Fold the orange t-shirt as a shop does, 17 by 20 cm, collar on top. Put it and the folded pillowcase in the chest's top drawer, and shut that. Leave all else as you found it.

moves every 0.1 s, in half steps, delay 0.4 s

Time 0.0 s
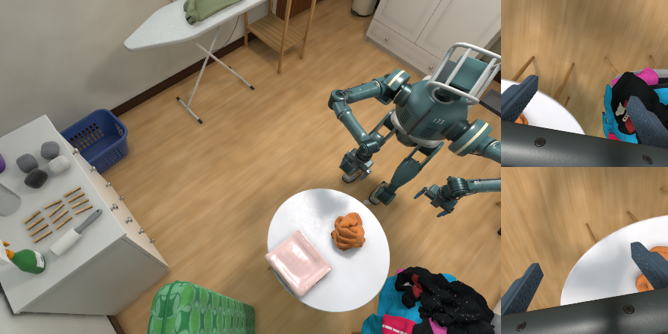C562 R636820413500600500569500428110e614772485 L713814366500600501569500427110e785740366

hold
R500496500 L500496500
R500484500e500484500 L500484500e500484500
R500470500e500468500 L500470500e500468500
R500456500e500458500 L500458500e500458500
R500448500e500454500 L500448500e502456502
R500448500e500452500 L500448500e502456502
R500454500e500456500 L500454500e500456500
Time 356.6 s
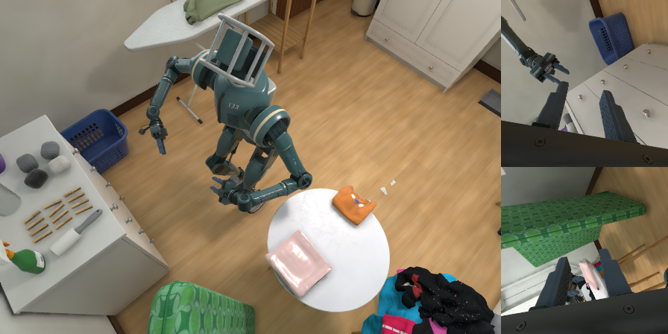C562 R397820433527535410497593536037e406786553 L463820395429534561475569432040e568809396

R475502474498516500500e489502484 L509500492471514523500
R475500474498516498500 L509500492471514523500
R475502474498516500503 L507498493473514523503
R475502474498518500500 L507498491474512525500
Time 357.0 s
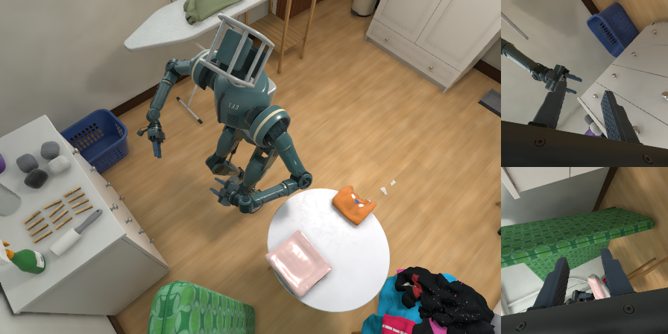C562 R391820427516534407501594534040e405788550 L464820393429534562457549424044e568809396

R475502474498518500500 L507498491474512525500
R476500476498516500500 L509500492473514523500
R476500476498516500503 L507500493471514523503e497504507
R477500473498516500500 L507498493471514523500e497506509
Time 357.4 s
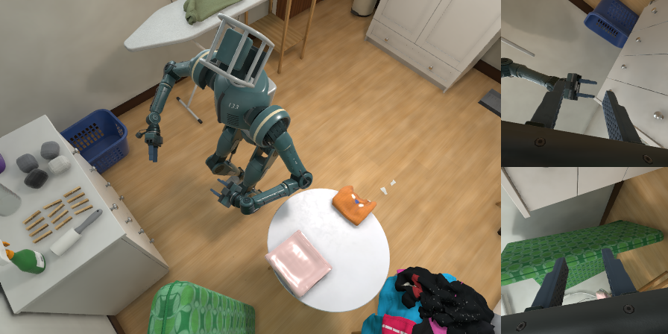C562 R386821422505532405505594533043e403789546 L466819391429534562443524421047e569809396

R479502471498516500500 L507498495473514523500
R479504469498518500500 L509500492473514523500
R477502469498518500500 L509500490473512523503
R477502469498518500500 L507500493474512525500
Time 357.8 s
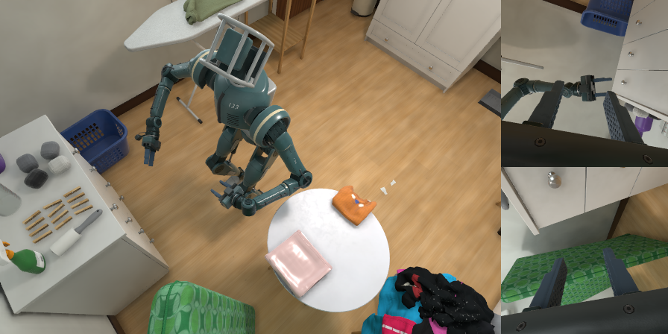C562 R381821416493531405509595530046e400789542 L467819390429534562434497425050e568810398

R479502469498518500503 L507498493474514525500
R481502469498518498500 L507498493473514523500
R481502471498518500500 L509498492471514523503
R481502471498516500500 L507500493471512523500
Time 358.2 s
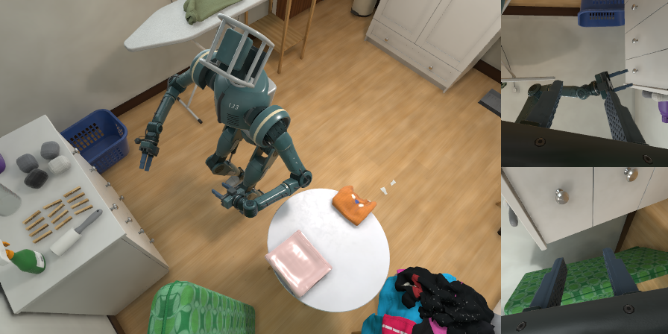C562 R377821410483530406512595528046e407802535 L469819388429534562430475433053e568810398

R481502469498516500500 L507500493473512523500
R481500469498518500500 L507500493473514523500
R483502468498516500503 L509500492473514523503
R483502468500512500500 L509498492474514525500
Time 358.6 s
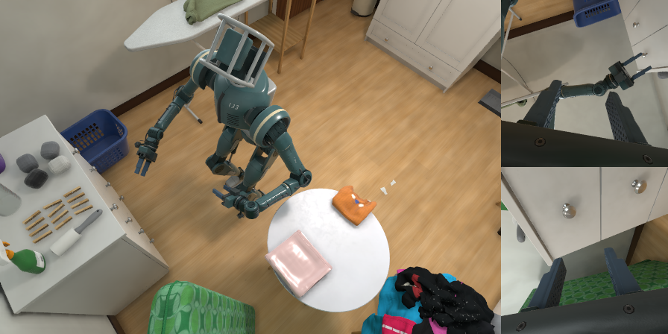C562 R373822403470528409516596524049e416812524 L471819387429534562431447450056e568810399

R482500466500508500500 L507498493473514523500
R484500464498506500500 L507500491471514523500
R486502464498506500500 L507500491471512523503
R484500464500506500500 L509500492474512525500
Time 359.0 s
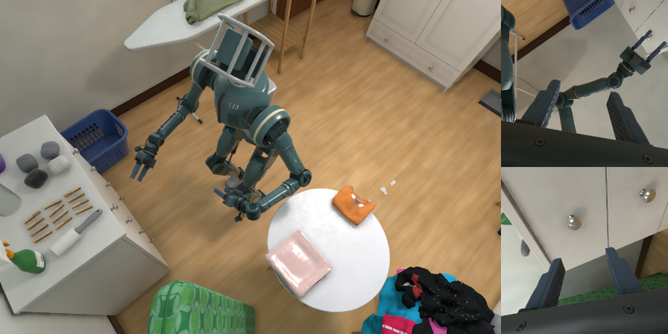C562 R369822397461527412518596521052e424817513 L472819385429534562437430466059e568811400

R484502464500506500504 L509500494474514525500
R484500464500506500500 L507500493473514523500
R486502466500506500500 L507498493473514523503
R484500466500506500500 L507498493473514523500
